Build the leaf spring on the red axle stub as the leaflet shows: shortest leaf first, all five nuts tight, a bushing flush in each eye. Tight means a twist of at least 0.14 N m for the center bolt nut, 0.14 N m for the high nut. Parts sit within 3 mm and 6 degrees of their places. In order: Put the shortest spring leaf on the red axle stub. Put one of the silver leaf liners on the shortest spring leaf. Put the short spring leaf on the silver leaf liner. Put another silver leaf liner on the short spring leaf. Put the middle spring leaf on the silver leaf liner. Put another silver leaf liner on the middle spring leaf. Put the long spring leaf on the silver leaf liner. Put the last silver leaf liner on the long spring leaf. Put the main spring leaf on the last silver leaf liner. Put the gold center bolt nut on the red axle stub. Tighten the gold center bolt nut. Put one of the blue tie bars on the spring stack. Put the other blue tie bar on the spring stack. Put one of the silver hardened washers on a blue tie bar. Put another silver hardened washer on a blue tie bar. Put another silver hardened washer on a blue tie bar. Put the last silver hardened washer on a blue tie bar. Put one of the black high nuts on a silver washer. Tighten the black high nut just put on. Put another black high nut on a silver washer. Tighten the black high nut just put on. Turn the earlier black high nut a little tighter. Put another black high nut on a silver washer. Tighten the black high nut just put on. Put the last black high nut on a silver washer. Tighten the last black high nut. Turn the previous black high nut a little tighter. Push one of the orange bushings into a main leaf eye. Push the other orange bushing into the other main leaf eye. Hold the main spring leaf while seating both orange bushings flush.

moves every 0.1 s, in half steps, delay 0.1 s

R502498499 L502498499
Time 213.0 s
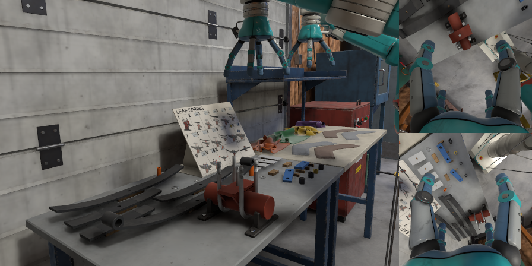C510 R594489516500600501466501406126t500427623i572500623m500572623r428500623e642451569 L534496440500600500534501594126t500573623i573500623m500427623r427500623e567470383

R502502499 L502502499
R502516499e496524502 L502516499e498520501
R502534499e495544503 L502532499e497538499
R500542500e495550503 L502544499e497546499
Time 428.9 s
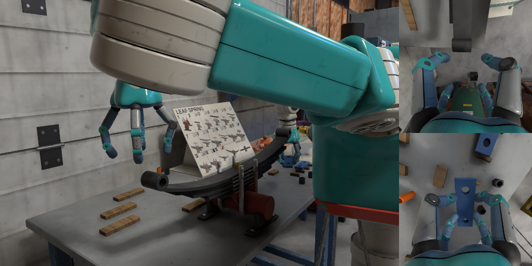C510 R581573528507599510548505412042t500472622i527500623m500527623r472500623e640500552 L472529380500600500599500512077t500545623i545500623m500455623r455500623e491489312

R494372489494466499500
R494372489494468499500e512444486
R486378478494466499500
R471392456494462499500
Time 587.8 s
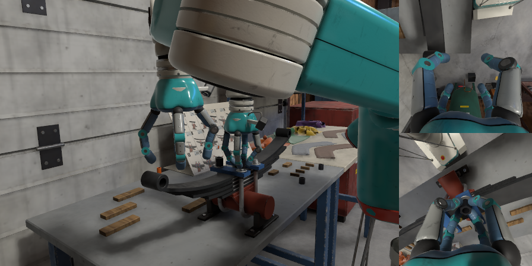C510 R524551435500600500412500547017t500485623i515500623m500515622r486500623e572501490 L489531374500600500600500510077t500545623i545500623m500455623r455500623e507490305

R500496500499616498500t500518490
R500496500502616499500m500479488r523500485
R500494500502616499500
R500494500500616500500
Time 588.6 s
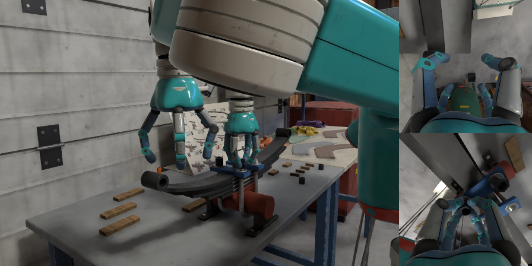C510 R524551435500600500564500576014t500486623i514500623m500514622r487500623e572501489 L489531374500600500600500509077t500545623i545500623m500455623r455500623e507490305

R501496502500616500500e501508502
R501496502502616499500
R501496502502618499500
R501496502500618500500
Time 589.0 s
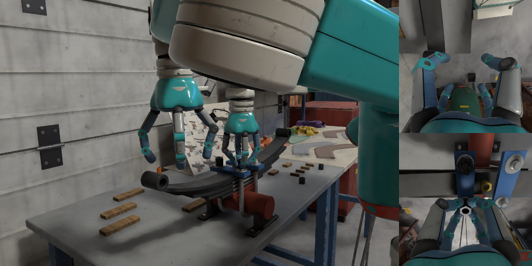C510 R524551435500600500600500498014t500486623i514500623m500514622r487500623e572502489 L489531374500600500600500510077t500545623i545500623m500455623r455500623e507489305

R501494502499616498500i476499485m500479487
R501494502499616498500
R501496502502618499500
R501496502502616499500
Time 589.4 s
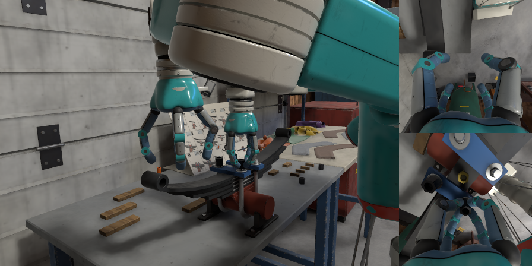C510 R524551435500600500561500421014t500486623i514500623m500514622r487500623e572502490 L489531374500600500600500509077t500545623i545500623m500455623r455500623e507489305

R501494502500616500500
R501494502500616500500
R501496502499610498500i476499486r524499485
R501494502499568498500
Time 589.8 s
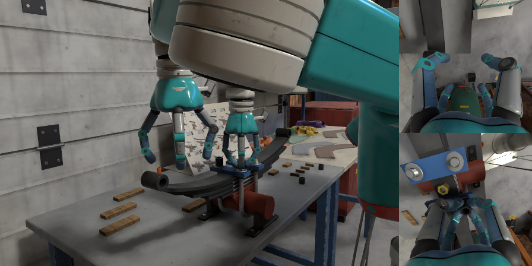C510 R524551435500600500469500405014t500486623i514500623m500514622r487500623e572502490 L489531374500600500600500509077t500545623i545500623m500455623r455500623e507489305

hold
Ri475499485r523499485
hold
Rt500513493i481499490m500483491r518499489
R502494499501494502500t500505498i493500497m500494497r507500497
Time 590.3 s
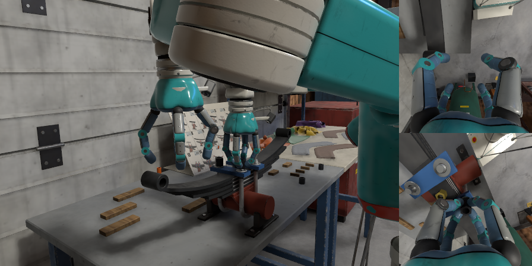C510 R524551435500600500459500409015t500486623i514500624m500514622r487500623e572502490 L489531374500600500600500509077t500545623i545500623m500455623r455500623e507489305

R502496499501486502500t500499500i501500500m500501500r499500500
R502496499500468500500t500498500i502500500m500502500r498500500
R502496499500448500500t500497500i503500500m500503500r497500500
R502496499500420500500t500496499i504500499m500504499r496500499
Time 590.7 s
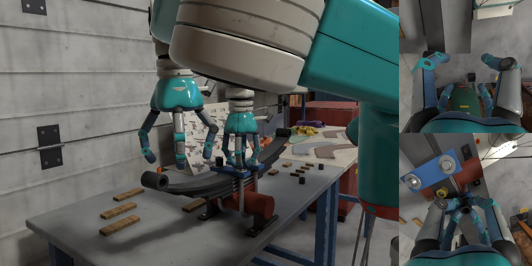C510 R524551435500600500476500403020t500484624i517500624m500517623r485500623e572501489 L489531374500600500600500509077t500545623i545500623m500455623r455500623e507489305

R502496499500398500500t500495499i506500499m500506500r494500500
R502496499498390501500i504500500
R502496499498386501500t500498500m500502501
R503496500501386502500i501500500
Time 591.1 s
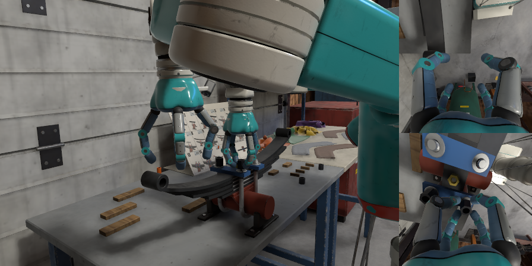C510 R524551435500600500550500413030t500479623i521500623m500522623r479500623e572501489 L489531374500600500600500509077t500545623i545500623m500455623r455500623e507489305

R502496499501386502500
R502496499498386501500
R502498499498388501500
R502498499501386502500
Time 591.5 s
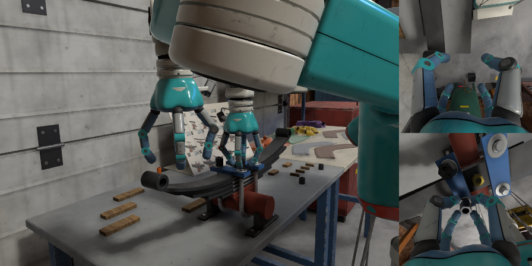C510 R524551435500600500600500493030t500478623i522500623m500522623r479500623e572501490 L489531374500600500600500509077t500545623i545500623m500455623r455500623e507489305

R502496499501386502500
R502496499500388500500
R501496502498388501500e501508504
R501496502498386501500
